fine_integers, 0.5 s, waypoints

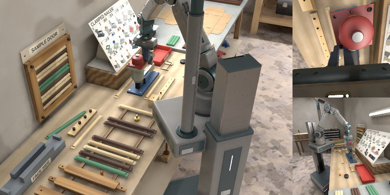R 498 141 191, 0 0 -100, 74 68 0, 10. Base. Camera -1114 654 1179, 77 -24 -59, -31 -95 -1
49814,14135,19105,-12623,-28744,63,1015,0,0,0

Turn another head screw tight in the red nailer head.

49410,14001,19086,-23791,-20468,3,11,-9,0,-1
